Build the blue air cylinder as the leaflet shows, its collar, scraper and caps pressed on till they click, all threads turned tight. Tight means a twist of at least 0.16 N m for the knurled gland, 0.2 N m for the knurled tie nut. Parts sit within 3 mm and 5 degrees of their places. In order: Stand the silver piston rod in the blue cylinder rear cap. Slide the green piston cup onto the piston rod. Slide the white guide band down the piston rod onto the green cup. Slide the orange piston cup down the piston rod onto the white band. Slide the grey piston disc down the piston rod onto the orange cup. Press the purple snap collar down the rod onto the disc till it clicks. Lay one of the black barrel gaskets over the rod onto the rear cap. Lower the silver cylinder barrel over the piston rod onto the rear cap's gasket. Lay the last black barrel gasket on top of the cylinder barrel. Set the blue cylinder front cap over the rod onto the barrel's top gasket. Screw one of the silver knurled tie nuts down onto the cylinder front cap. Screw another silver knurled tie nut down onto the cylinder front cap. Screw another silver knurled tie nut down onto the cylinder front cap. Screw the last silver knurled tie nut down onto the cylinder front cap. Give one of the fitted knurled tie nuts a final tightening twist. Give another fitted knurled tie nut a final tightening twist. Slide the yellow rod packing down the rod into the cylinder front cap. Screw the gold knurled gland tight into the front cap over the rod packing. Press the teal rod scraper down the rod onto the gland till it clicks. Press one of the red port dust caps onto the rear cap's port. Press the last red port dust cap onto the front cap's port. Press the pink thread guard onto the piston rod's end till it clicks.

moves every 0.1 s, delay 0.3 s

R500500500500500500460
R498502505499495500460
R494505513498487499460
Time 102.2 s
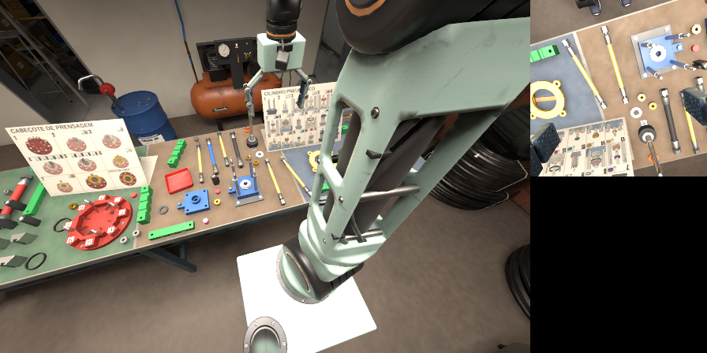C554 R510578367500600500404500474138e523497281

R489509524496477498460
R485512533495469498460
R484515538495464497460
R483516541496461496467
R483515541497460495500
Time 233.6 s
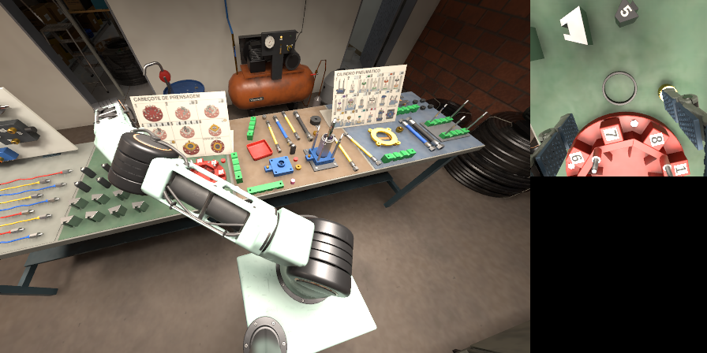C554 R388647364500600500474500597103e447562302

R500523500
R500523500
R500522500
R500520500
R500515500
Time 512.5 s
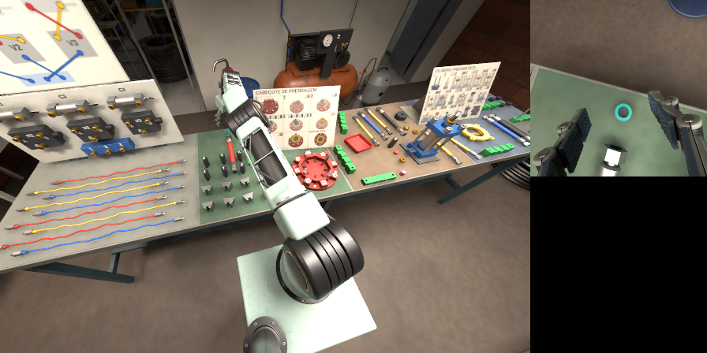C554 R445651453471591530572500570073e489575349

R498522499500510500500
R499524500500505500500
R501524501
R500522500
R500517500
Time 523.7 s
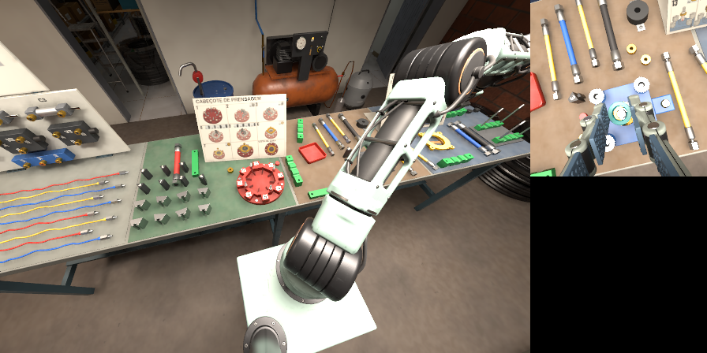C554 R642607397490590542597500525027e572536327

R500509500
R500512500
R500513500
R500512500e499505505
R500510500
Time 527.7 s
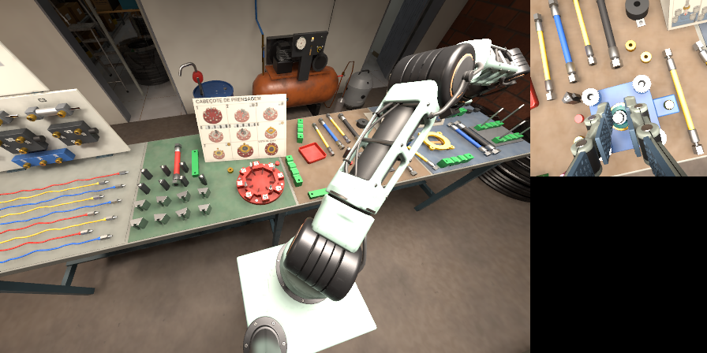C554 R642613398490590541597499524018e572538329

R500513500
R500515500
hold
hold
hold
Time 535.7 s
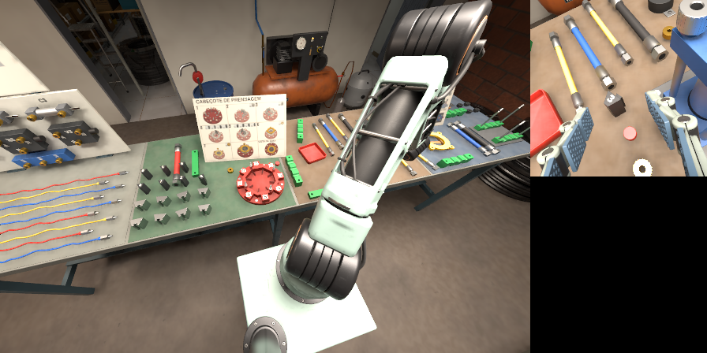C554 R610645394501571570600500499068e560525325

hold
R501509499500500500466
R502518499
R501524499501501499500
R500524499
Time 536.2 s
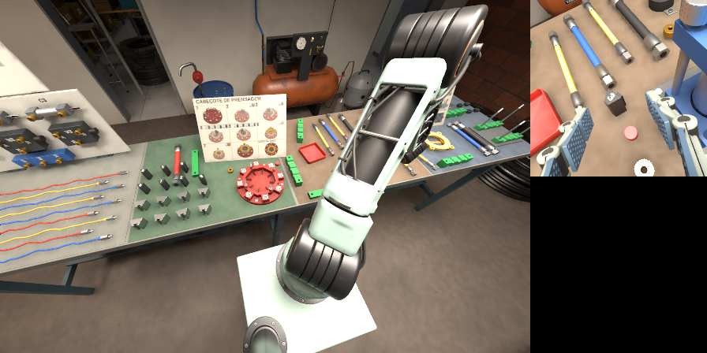C554 R610647394501571571600500499065e561527326

R499525499500500500500
R500525500
R500524500
R500521500
R500517500
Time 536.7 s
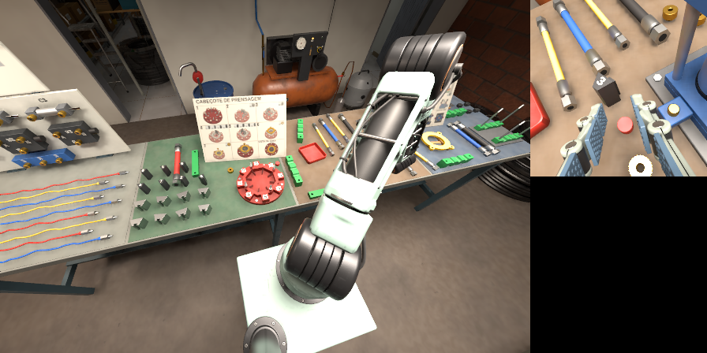C554 R610660394501570571600500499034e566536331

R500511500
R500505500
hold
hold
hold
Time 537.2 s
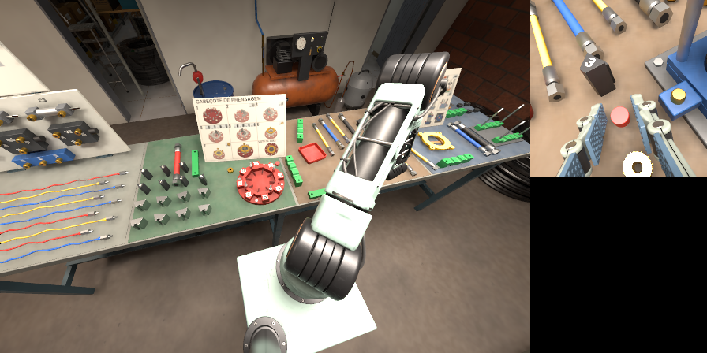C554 R610668394501570571600500499034e568542334

R500500500500500500476
hold
hold
hold
hold
hold
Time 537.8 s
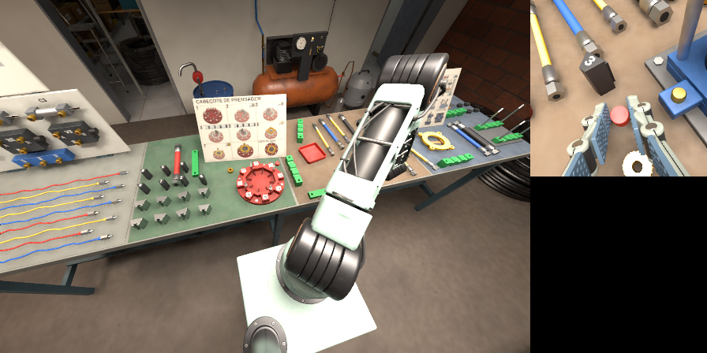C554 R610668394501570571600500498022e568542334

hold
hold
hold
hold
R500489500
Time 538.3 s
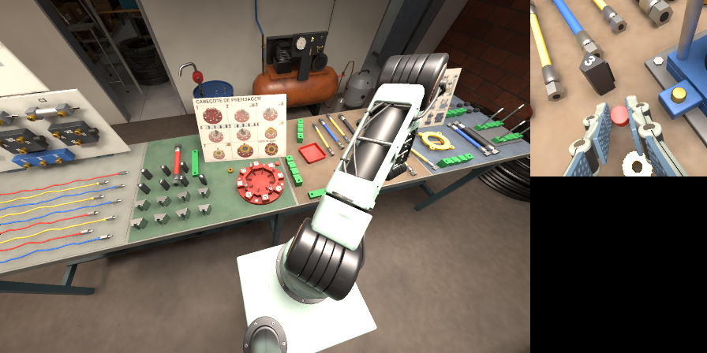C554 R610668394501570571600500498021e568542334

R500476500
R500462500e485472487
R500455500499498500500
R499460501496489500500
R499470501492481499500
R501484500489474498500
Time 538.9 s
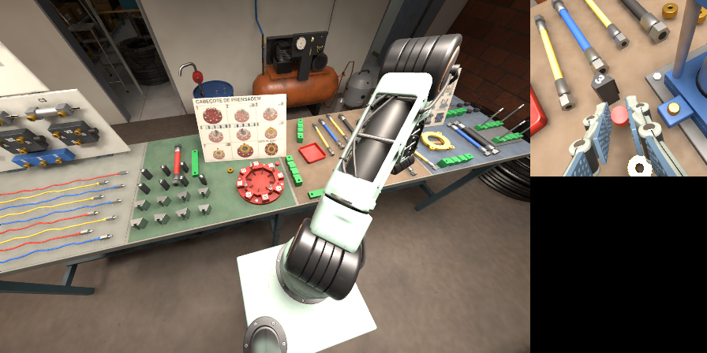C554 R610653394501571571600499499021e563531329

R500495499487471497500
R500502498487470496500
R499502498489471494500
R499502498490470493500
R500501499490470492500
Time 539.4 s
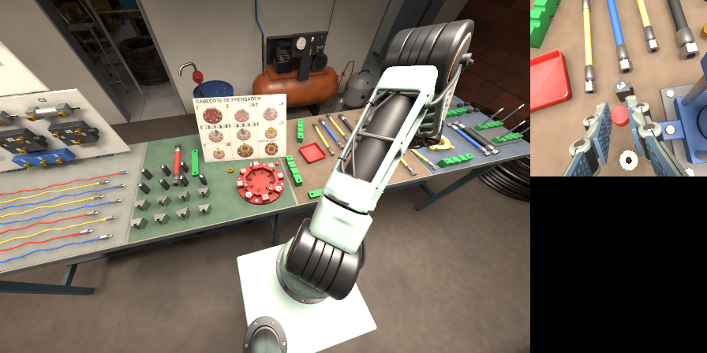C554 R610645393476584549590499545021e564532330

R500501500491469491500
R500501500493468491500
R500500499496466491500e496515512
R501500499498464492500
R500500500499462494500
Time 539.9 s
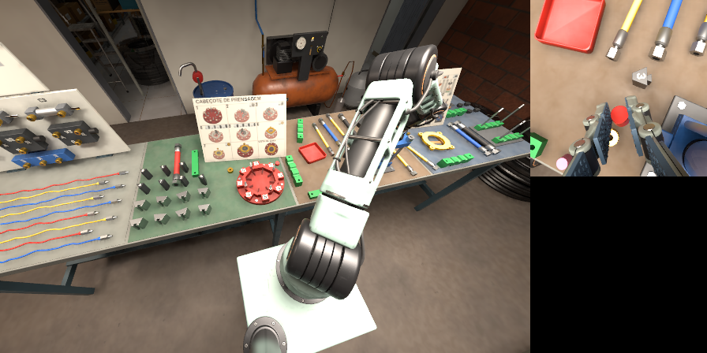C554 R610645393471594517550500586021e564542337

R501500501499460496500
R501501501500459498500
R502501501500459500500
R502500500500459500500
R502500501501459500500
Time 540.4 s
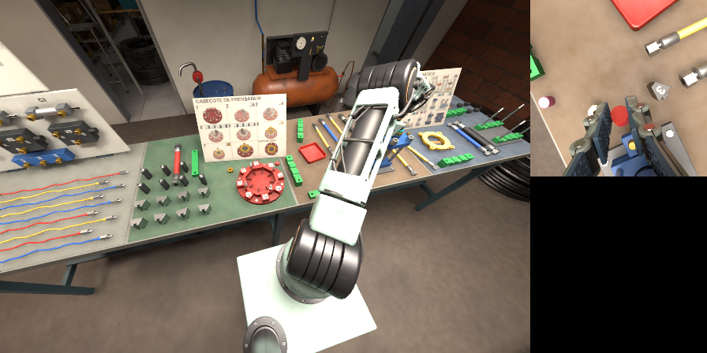C554 R610645393477597496480500598021e564549341

R501500501501459500500
R501500501500458500500
R502501501498459501500
R502502502497459501500
R503503502496460501500
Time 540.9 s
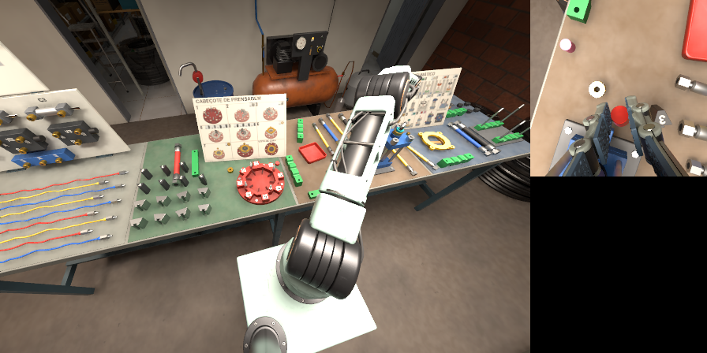C554 R611645393487597481417500555021e564554343

R503503502493462501500
R504505502490464500500
R504506503489468498500
R504507503488470496500
R504507503488471495500
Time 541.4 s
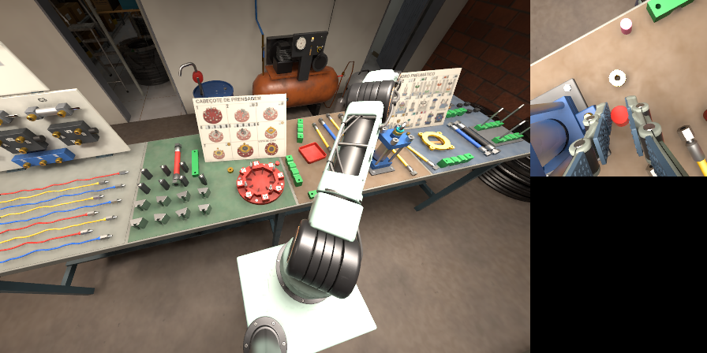C554 R613646394504594466401500486021e562562347

R505507503488473493500
R505506503489473492500e468501511
R504506503490475491500
R504505504491477491500
R504504503493481492500
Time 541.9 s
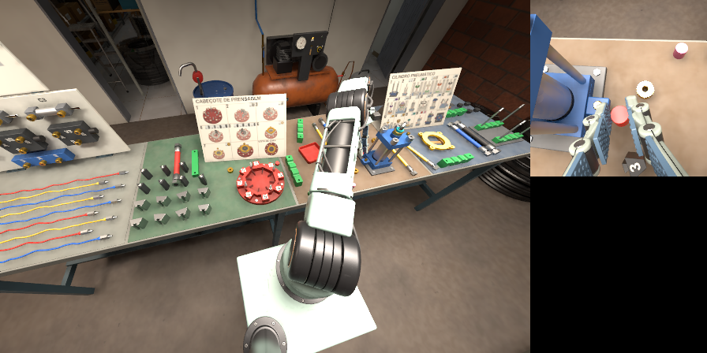C554 R615650396535583456422500437021e550568353

R503503502496485494500
R502502501498490496500
R500501501498493497500
hold
hold
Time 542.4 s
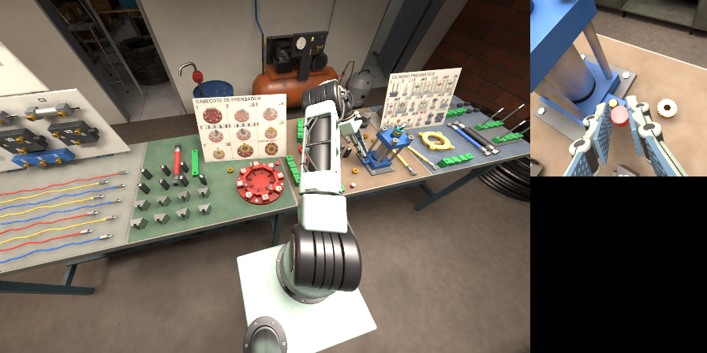C554 R617652397559572462446500416021e537565355

hold
hold
R508504497
R515506495501500500500
R517507494
R514506495
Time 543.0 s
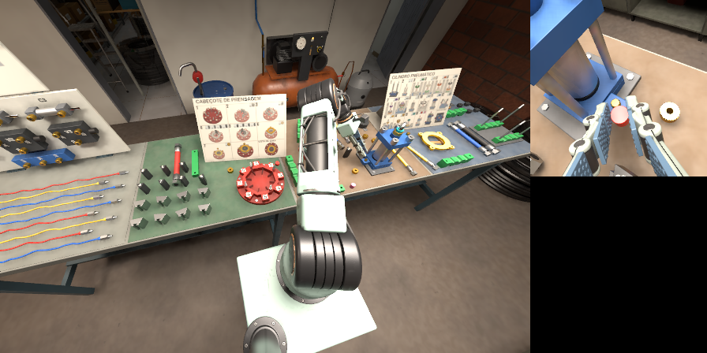C554 R617652397561570463449500414021e536565355

R508508497
R503508499
R501508500
R500509500
R500510500
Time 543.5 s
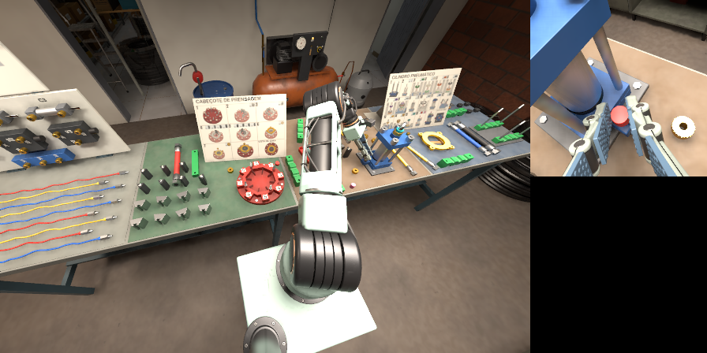C554 R624657395561571464448500414021e540567355

R500511500
R500515500
R500518500
hold
R500518500
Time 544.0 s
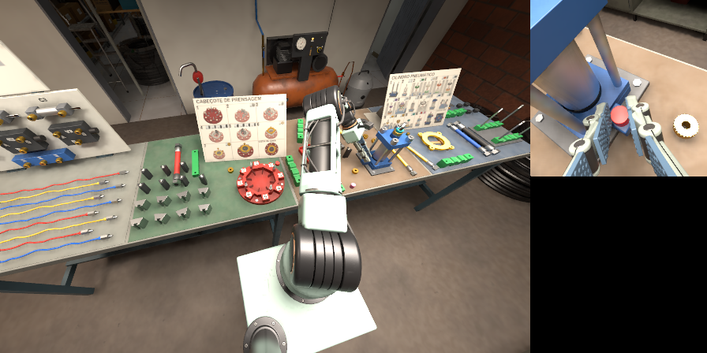C554 R625659396562570464448501414021e540570356

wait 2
R501512500
R501506500
R501502500
R500499500
hold
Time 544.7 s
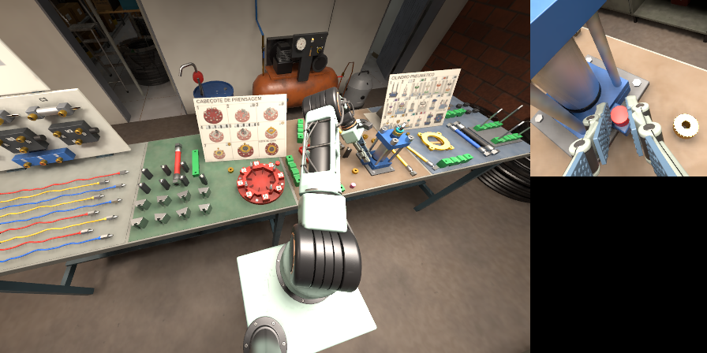C554 R624659395562570463449501414021e540569356

hold
hold
R500498500500500500510
hold
hold
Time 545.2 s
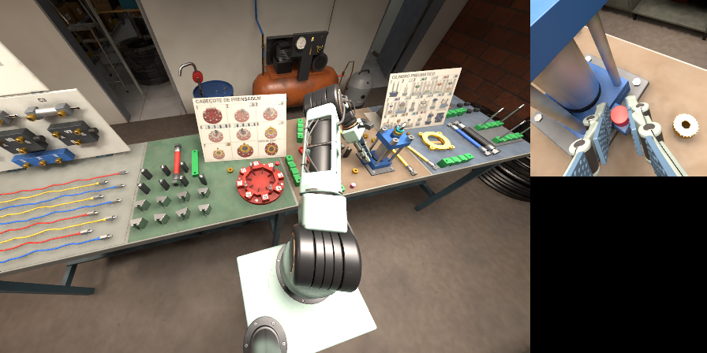C554 R624659395561571464449500414021e540568355

R500501500
hold
hold
hold
R497490502
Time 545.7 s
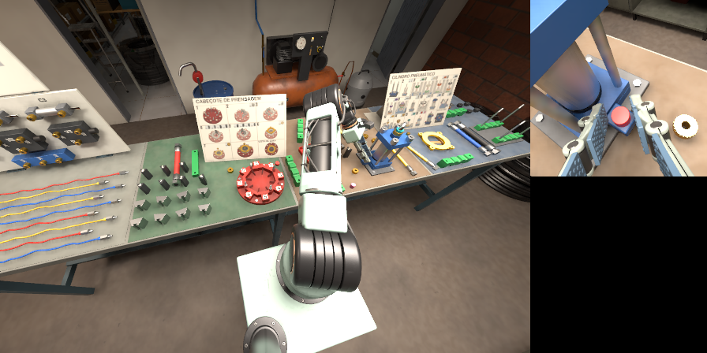C554 R624658395561571464449500414031e540568355

R493479504500500500537
R481472508501503500500
R468473511501508501500
R456480507501517502500
R449486500502526503500
R446491495503531503500
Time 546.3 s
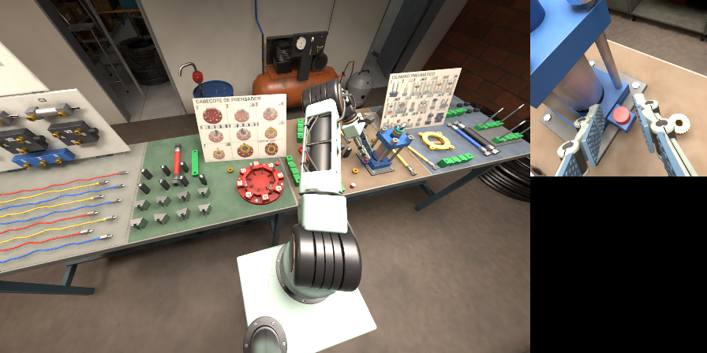C554 R618650397560571463446501416051e537563354

R445492494503534503500
R444492493503535503500
R444492493504535503500
R444492493504535502500
R444493494504535502500
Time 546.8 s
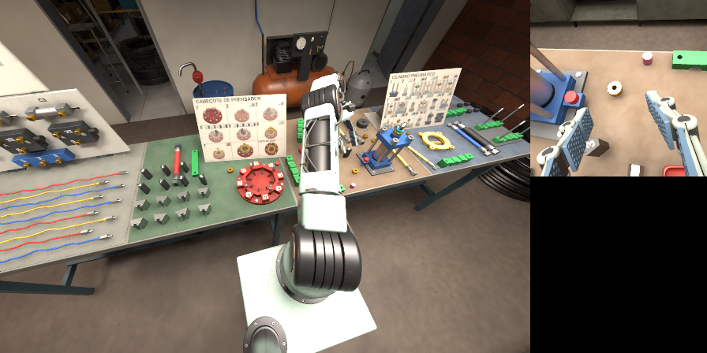C554 R590643397532576444412502453068e540571355

R444496496505536501500
R443499497505538500500
R444503498505539499500e483464489
R444507499505540499500e479461485
R448510500505540497500
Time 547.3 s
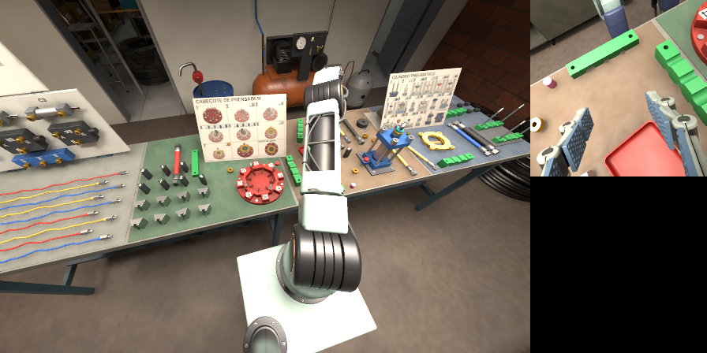C554 R561639394492582444401501515068e537558353

R452513501505539496500
R456514502504536496500
R462514502503532497500
R469512502502527497500
R476509501501521497500
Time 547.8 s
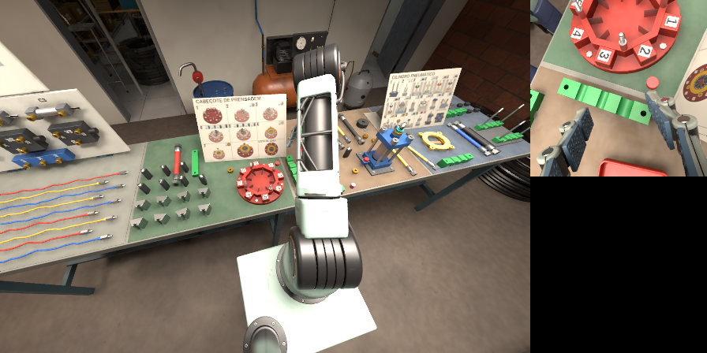C554 R532645394463588470437501578068e525539344

R483506501501515498500
R489504500501509499500
R495502500500504499500
hold
R500500500500500500500
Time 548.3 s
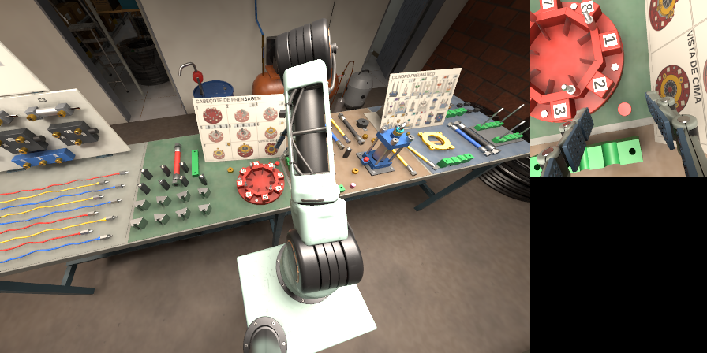C554 R518650394459590489473500596068e518533339

R501500500
R501501500500499500465
R500509500501493500500
R500518500501488500500
R501523500500491500500
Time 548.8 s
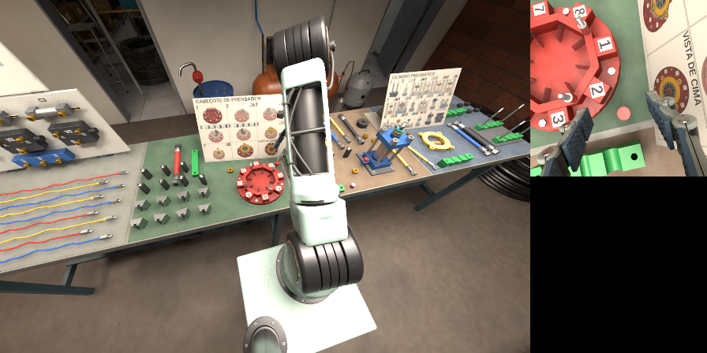C554 R517650394459591490476500597068e518533339

R501524500500495500500e498517511
R500524500
R499523500
R500518500
R500511500
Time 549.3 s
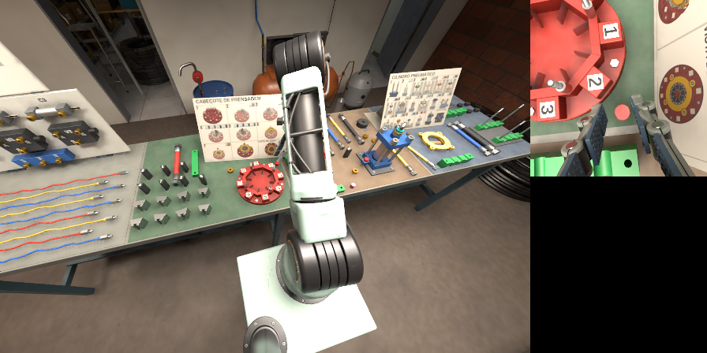C554 R518660394461591485463500593033e517541345

R500505500
hold
hold
R500500500
R500500500500500500477
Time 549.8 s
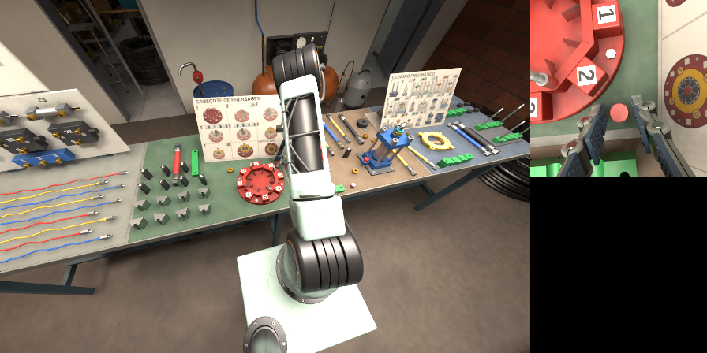C554 R517667394461591485463499593033e518544347

hold
hold
hold
hold
hold
hold
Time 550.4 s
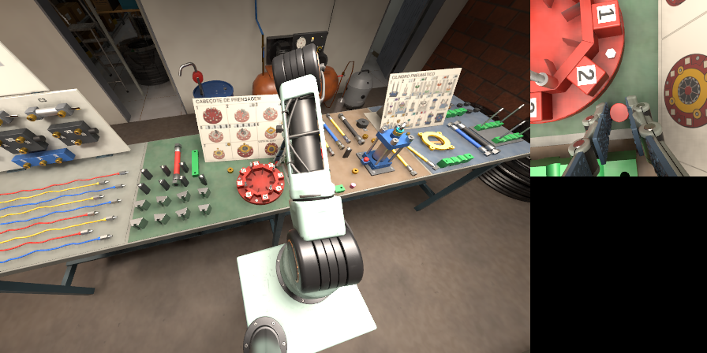C554 R517667394461591485463499593021e518544347

hold
R500489500
R501476500
R504463501500502500500
R511457502500505500500
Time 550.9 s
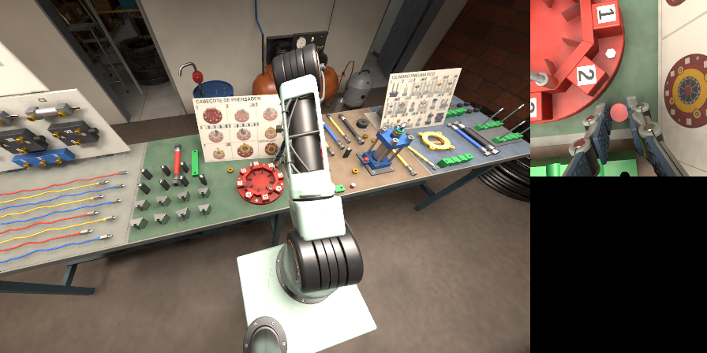C554 R517667394461591485463499593021e518543346

R527464505500512500500
R542474507499520500500
R551482508499524501500
R553484509500525501500e521496497
R554485509500525500500
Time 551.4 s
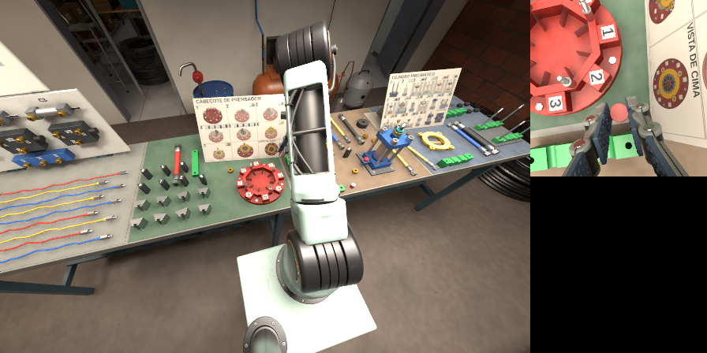C554 R526648396460591491475499597021e523532340

R553485510500525499500
R554485510500525499500
R553485509500524500500
R553485509500524500500
R553485510500525500500
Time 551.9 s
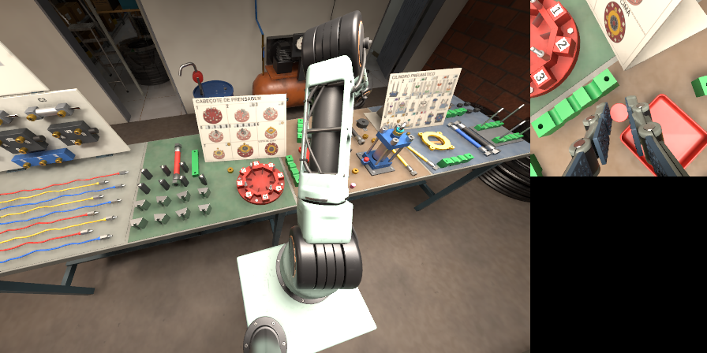C554 R554639401459591510522500597021e534531338

R553485509500525500500
R554485509500525499500e515504500
R554484509501525499500e514506501
R552485509501524499500
R553485509500525499500
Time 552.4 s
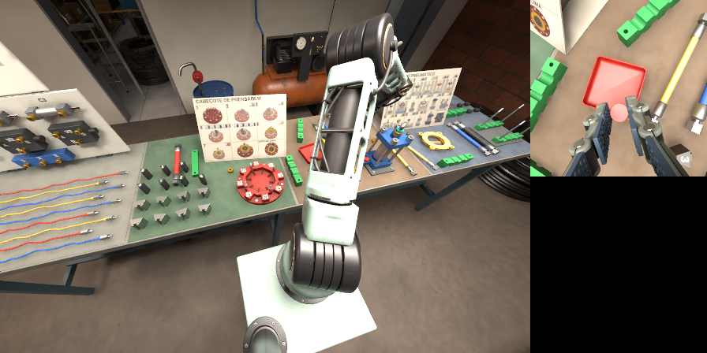C554 R584631406467591526564501577021e545533338

R554485509500525500500
R554485509501525500500
R554485509501525499500
R555484509500525499500
R554485508500525499500
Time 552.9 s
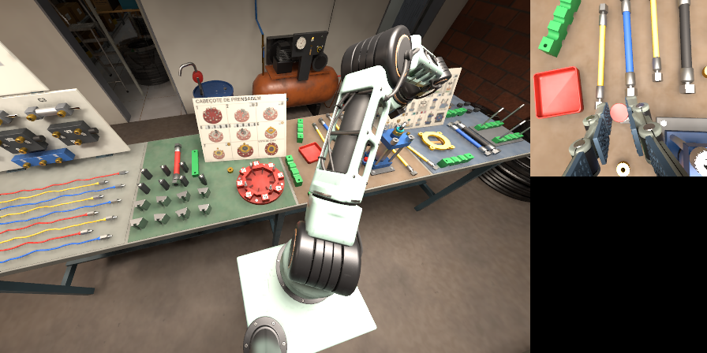C554 R612622411482591538591501541021e555538338

R554487506501525500500
R554489502501525500500
R550494492501522499500
R543501484501517499500
R529506479501511499500e507504499
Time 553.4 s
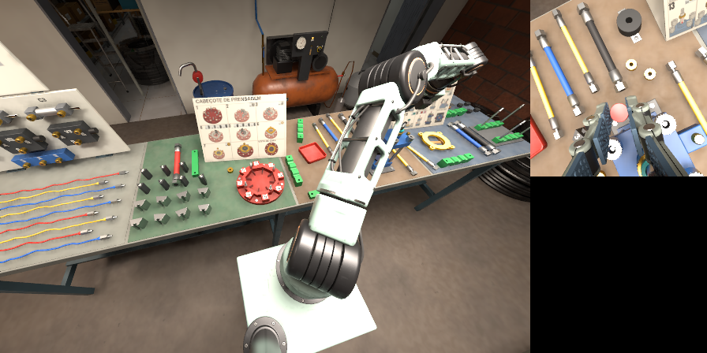C554 R642614415501591542600501495021e569549338

R517510477
R506508483500502500500
R503505488
R501503494
hold
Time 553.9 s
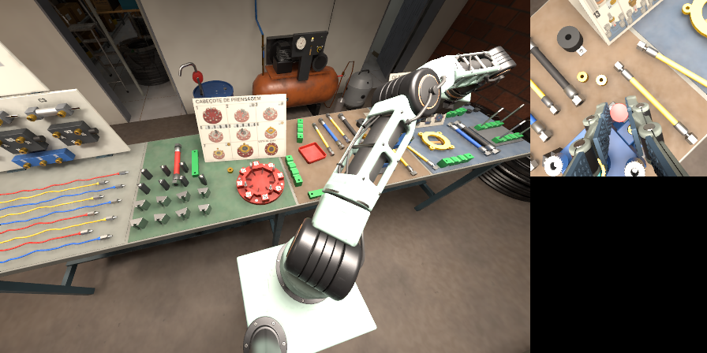C554 R659617405511590541596500473021e573550336

hold
R500500500
R500501499
R498506496500500499500
R496511494
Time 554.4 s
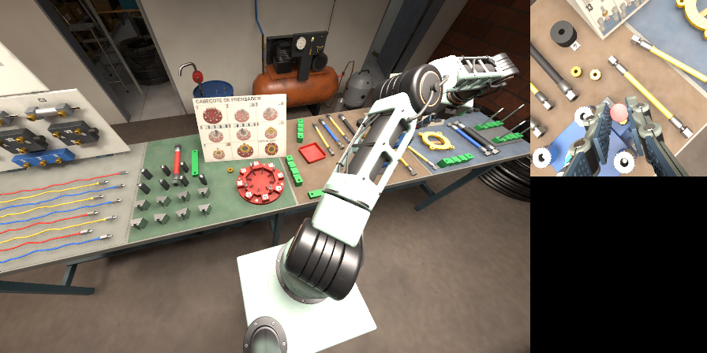C554 R659617403511591541596500472021e573549336

R497511495
R499509497
R500509499
R500510500
R500511500
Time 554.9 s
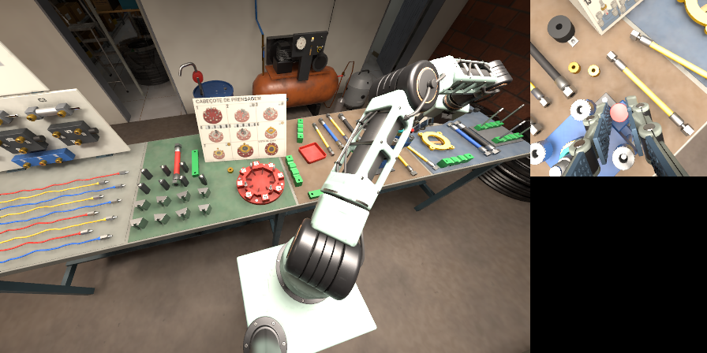C554 R658621401512590541596500472021e570548337

R500513500
R500517500
R500519501
R500520501
hold
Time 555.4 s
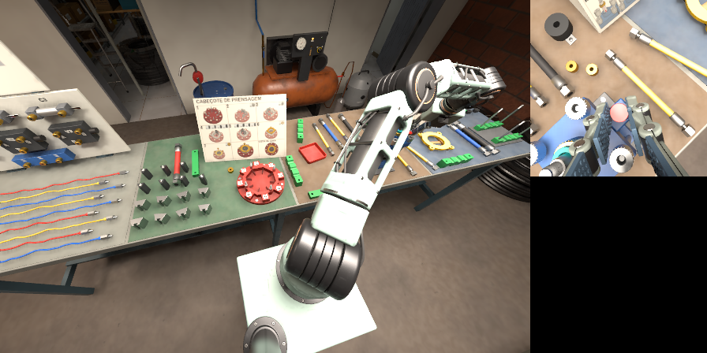C554 R659624401513590542596499472021e571549338

hold
R500514501
R500508501
R500503501
R500500501
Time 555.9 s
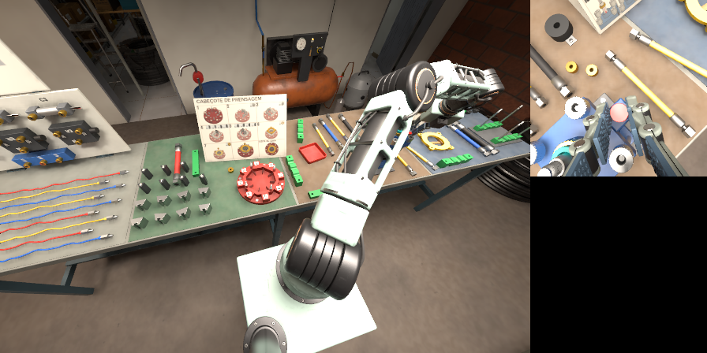C554 R659624402513590542596499472021e571548338

R500499500
hold
hold
hold
R500499500500500500510
R500499500500500500509
